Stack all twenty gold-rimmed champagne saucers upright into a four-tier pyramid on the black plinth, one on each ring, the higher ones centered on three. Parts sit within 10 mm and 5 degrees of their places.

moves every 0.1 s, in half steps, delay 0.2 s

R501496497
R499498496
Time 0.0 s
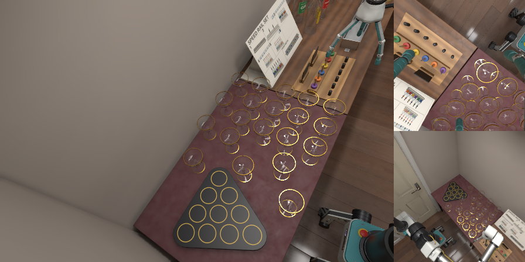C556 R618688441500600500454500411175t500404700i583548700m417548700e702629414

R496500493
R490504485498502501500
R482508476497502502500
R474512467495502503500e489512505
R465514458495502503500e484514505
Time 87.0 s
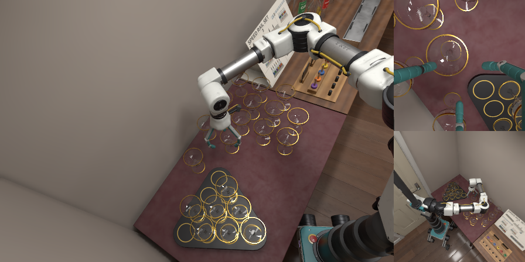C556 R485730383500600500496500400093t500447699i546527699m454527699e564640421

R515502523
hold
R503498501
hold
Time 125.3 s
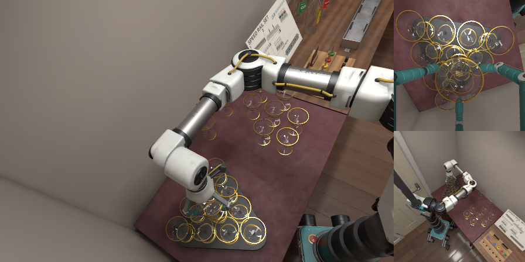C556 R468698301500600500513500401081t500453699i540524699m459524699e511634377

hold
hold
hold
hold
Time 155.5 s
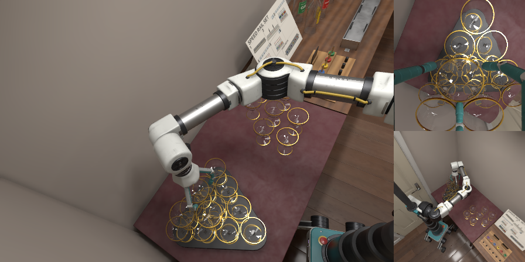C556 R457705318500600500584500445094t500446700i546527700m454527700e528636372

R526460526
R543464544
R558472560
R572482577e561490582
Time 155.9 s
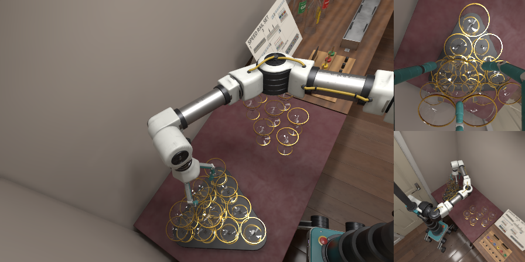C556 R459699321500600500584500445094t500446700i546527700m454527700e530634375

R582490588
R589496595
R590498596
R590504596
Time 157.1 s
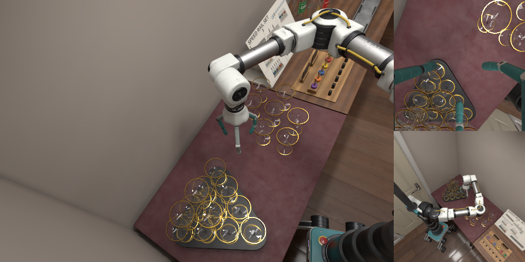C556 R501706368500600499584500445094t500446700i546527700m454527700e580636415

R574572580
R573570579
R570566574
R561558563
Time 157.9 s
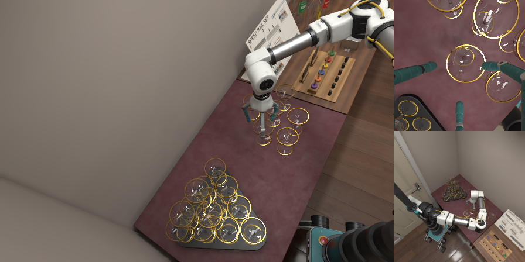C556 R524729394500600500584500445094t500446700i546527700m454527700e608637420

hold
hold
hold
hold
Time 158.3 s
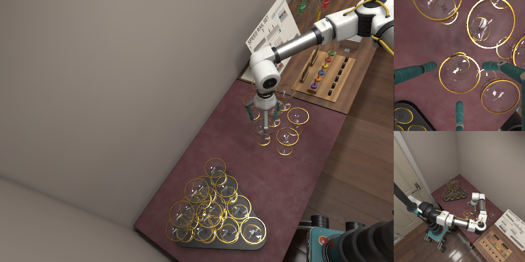C556 R526731397500600500584500445094t500446700i546527700m454527700e610637420

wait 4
R502510496t500498500i502501500m498501500
R502524496
R502534496
R501534497
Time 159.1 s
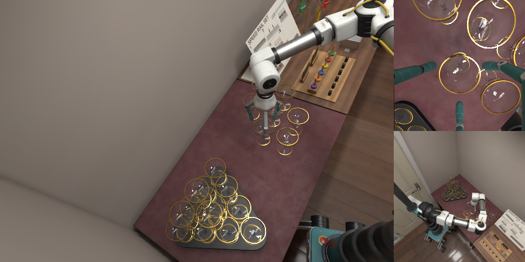C556 R526732396500600500584500445096t500445700i547528700m453528700e609637420

R502528496i501500500
R502518496
hold
R501500497
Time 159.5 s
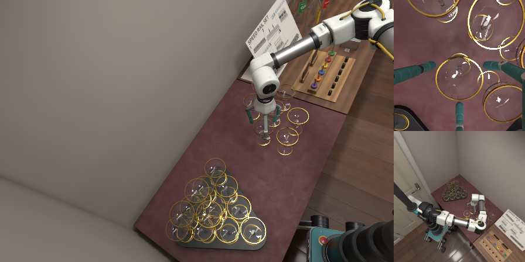C556 R527739396500600500584500445098t500445700i548528700m452528700e608639420

hold
R501498497
hold
Rt500502500i498499500m502498500
Rt500508500i493496500m507496500
Rt500512500i490494500m510494500
Rt500502500i498499500m502499500
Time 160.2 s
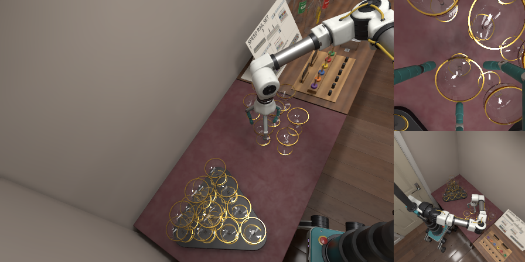C556 R526739396500600500584500445097t500445700i548528700m452528700e608639420

Rt500506499i491495499m509495499
Rt500513498i482490497m518490497
Rt500518497i478487496m522487496
R501492497
R501484497t500516498
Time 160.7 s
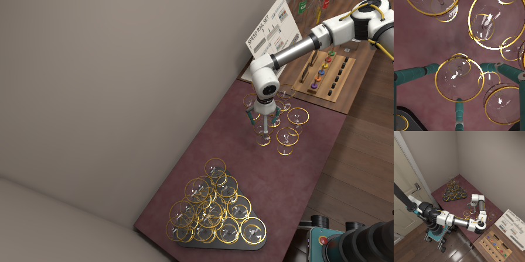C556 R526739396500600500584500445081t500453699i541524699m459524699e608639420

R499470496t500515498i478487496m521487496
R499458491e504482502
R491442479
R484430465
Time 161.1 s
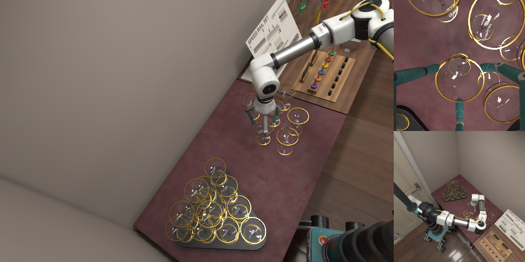C556 R526737396500600500584500445080t500454699i541524699m460524699e608638420

R471422445
R463420429
R453418411
R448418403
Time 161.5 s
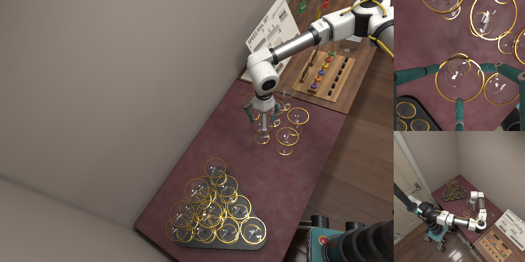C556 R523725390500600500584500445080t500454699i541524699m460523699e604636420

R445418398
R443418396
R442424394
R443432391
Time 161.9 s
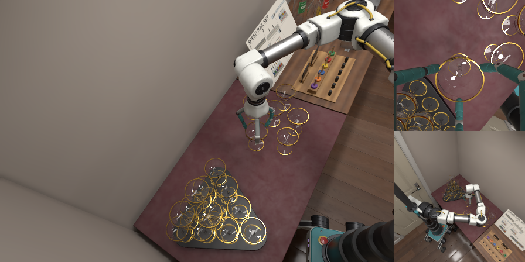C556 R513711373500600500584500445080t500454699i541524699m460523699e588636417

R442446390e393488458
R440456386
R436472381
R434484378
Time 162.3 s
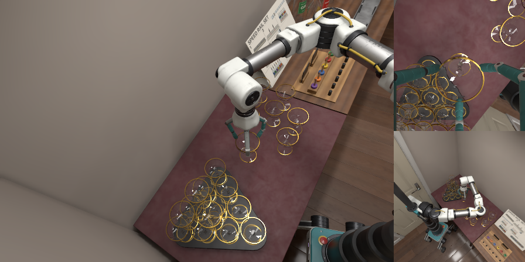C556 R503701355500600500584500445080t500454699i541524699m460523699e568634410

R433492376
R435496380
R443496391
R452496409
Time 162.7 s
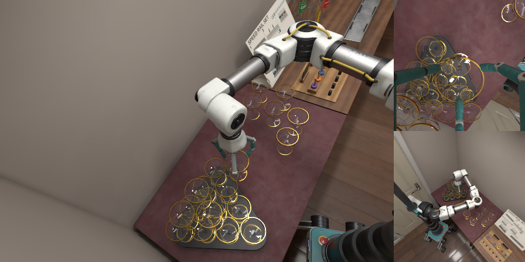C556 R491698334500600500584500445080t500454699i541524699m460523699e548635396

R464496430
R475498452
R489498472m522489496
hold
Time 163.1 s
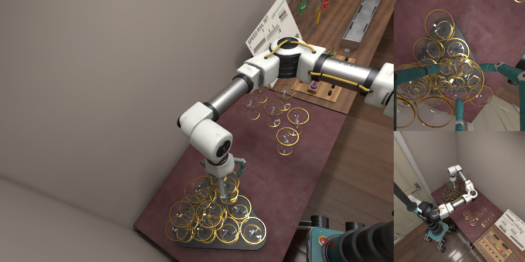C556 R482698319500600500584500445080t500454699i541524699m460523699e538635386

R501496494
hold
hold
R499508498
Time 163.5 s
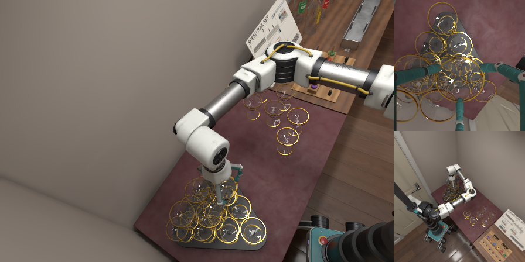C556 R481698317500600500584500445080t500454699i541524699m460524699e537635385

R498518497
R496528498
R497528495
R498524497
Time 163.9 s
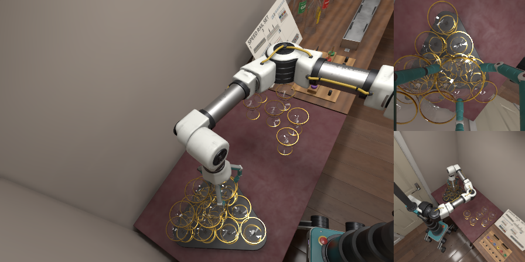C556 R481701317500600500584500445080t500454699i541524699m460524699e537636385

R501518497
R501512497
hold
hold
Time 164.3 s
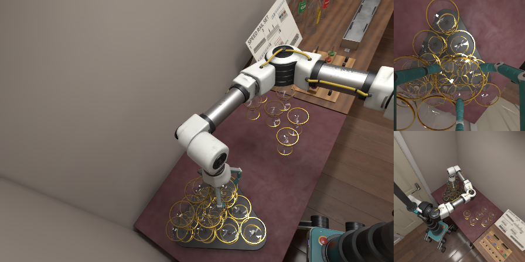C556 R480705317500600500584500445080t500454699i541524699m460524699e537638384

hold
R503498498t500511499i483491498m516490498
Rt500504500i494497500m505497500
Rt500499500i501500500m500501500
R501498497t500499500i501500500m499501500
Rt500498500i502501500m499501500
Rt500498500i502501500m498501500
Rt500494500i504502500m496502500
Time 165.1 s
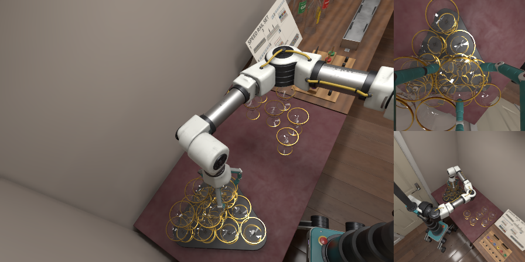C556 R480706316500600500584500445084t500452699i543525699m458525699e537638384

Rt500495500i503502500
hold
hold
hold
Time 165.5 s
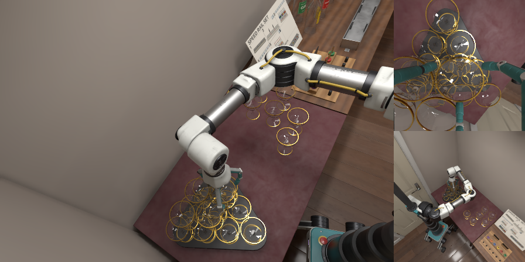C556 R480706316500600500584500445093t500447699i546527699m454527699e537638384

hold
R503492498
R503486498
R504474499
R507466503500502500500
R518460512500506500500
R531460525500512500500
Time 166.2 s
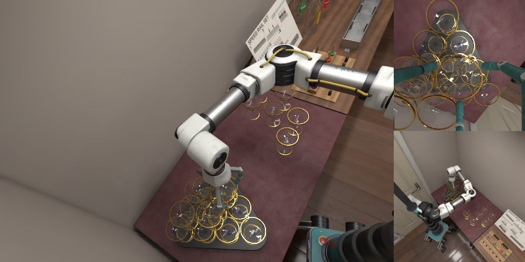C556 R480702317500600500583500445093t500447699i546527699m454527699e537637385

R549464542500518500500
R565472558500524500500e562486565
R582484573500530500500
R593492583500534500500
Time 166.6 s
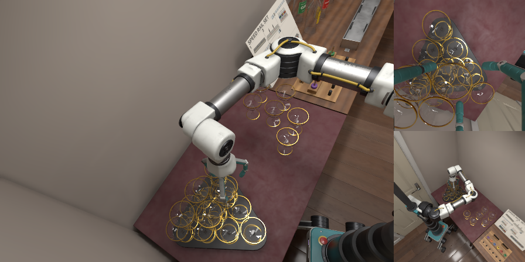C556 R486697322500600500579500439093t500447699i546527699m454527699e541635389

R599498588501538497500
R599502588501538497500
R596512588501538497500
R594524584502538499500
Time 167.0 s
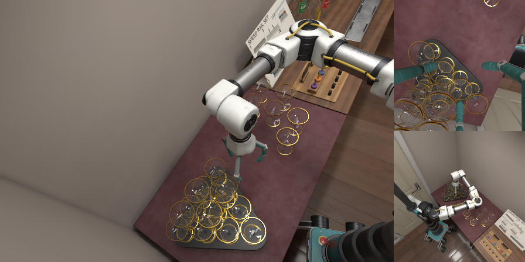C556 R504696339499600500562500422093t500447699i546527699m454527699e561634406

R592540581502538499500
R587550577500538500500
R584564574499538498500
R582572573499538498500
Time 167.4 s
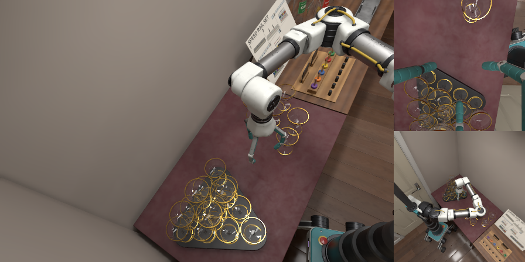C556 R518701352499600500545500411093t500447699i546527699m454527699e577635414

R581578571502538499500
R579578570502538499500
R578576568502538499500
R576574568500536500500
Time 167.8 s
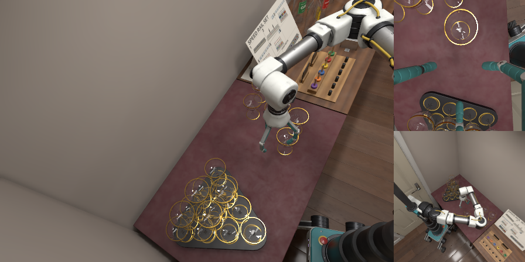C556 R534716367500600500520500402093t500447699i546527699m454527699e605635420

R567564559500530500500
R555552547500526500500
R540536531500518500500
R526524521500512500500
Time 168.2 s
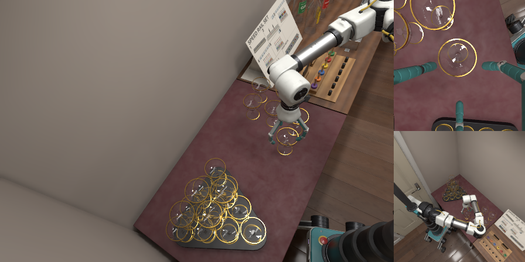C556 R546728378500600500500500400093t500447699i546527699m454527699e621632420

hold
hold
hold
hold
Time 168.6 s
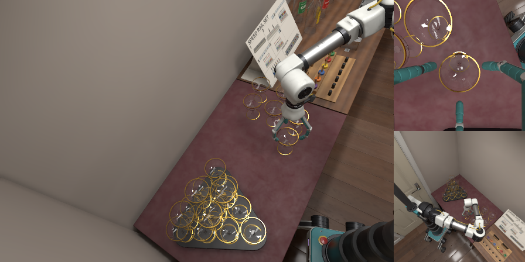C556 R549731381500600499495499400093t500447699i546527699m454527699e624631420

R503512498t500497500i502501500m497501500
R503526498
R503536498i502501500
R501536497
R501526497
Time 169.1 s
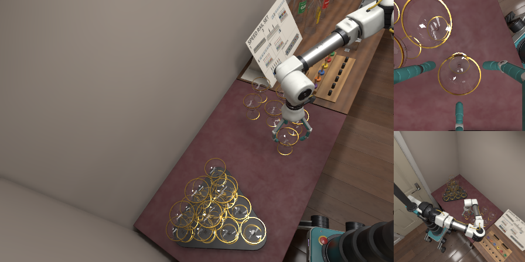C556 R549735381500600499495499400098t500444699i548528699m452528699e623632420

R501518497
hold
hold
hold
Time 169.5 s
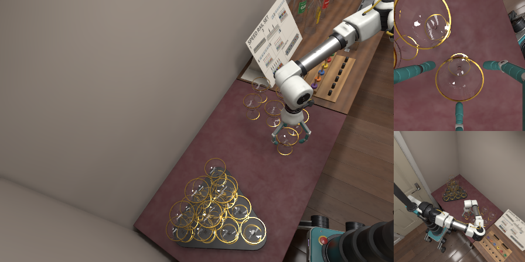C556 R549739381500600499495499400099t500444699i548528699m452528699e622633420

hold
Rt500506500i495497500m505497500
Rt500512500i490494500m510494500
Rt500512500i490494500m511494500
Rt500504500i495497500m505497500
Rt500509499i487493498m513493498
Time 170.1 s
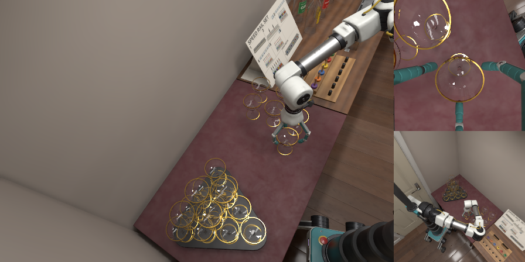C556 R549739381500600499495499400085t500452699i543525700m457524700e622633420

Rt500515498i479488497m521488497
R502494496t500516498i478487496m522488496
R502490496
R501480497
R499468496
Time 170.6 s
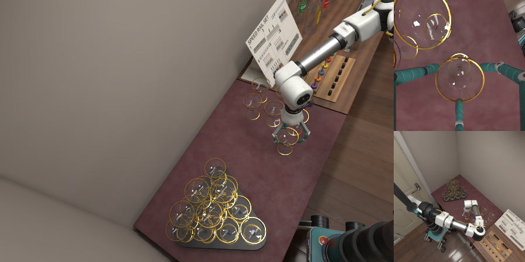C556 R549739381500600499495499400082t500453699i541524699m459524699e622633420

R496454486
R490444471
R482438454
R472434435
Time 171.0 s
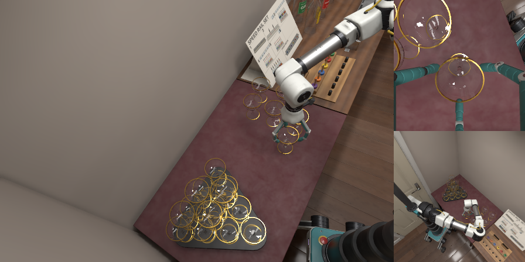C556 R549734380500600499495499400082t500453699i541524699m459524699e623632420

R464434416
R457436402e409518500
R453436392e389516494
R451436389
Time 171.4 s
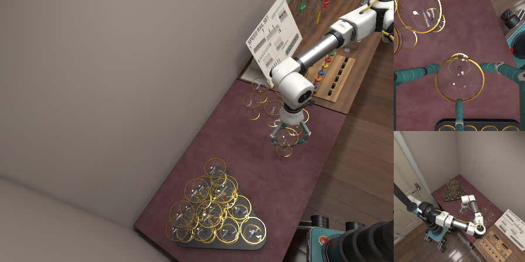C556 R544724371500600500495500400082t500453699i541524699m459524699e616634420

R452436388
R451438386
R451438386
R451438386e368498453
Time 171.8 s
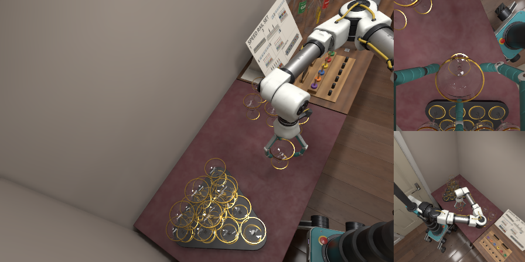C556 R535712350500600500495500400082t500453699i541524699m459524699e588638417

R451438386e369488443
R451438386
R449442390
R444450393
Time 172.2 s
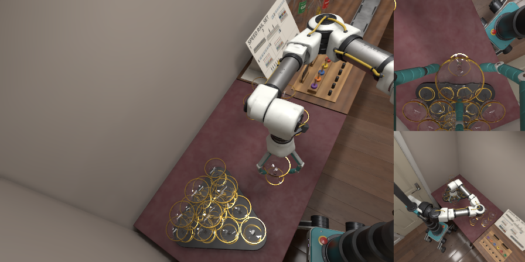C556 R526702331500600500495500400082t500453699i541524699m459524699e563637407

R436462399
R427476404
R417492414
R409508423
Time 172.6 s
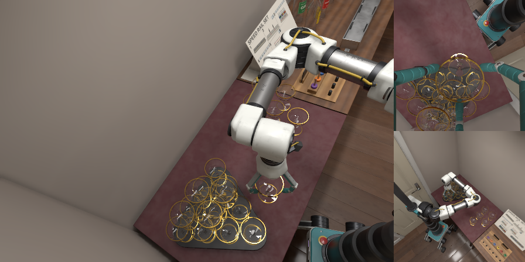C556 R517695314500600500495500400082t500453699i541524699m459524699e547635396

R409518435
R420520447
R439516461
R458510473
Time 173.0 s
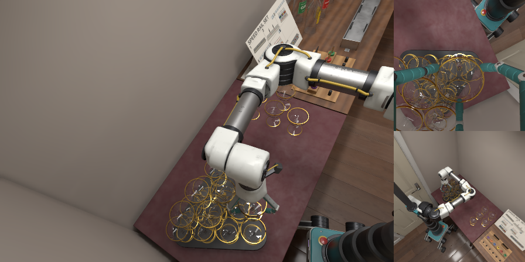C556 R499696300501600500495500400082t500453699i541524699m459524699e532636379

R476506482
hold
R497498495501502502500
Ri479489497m521488497
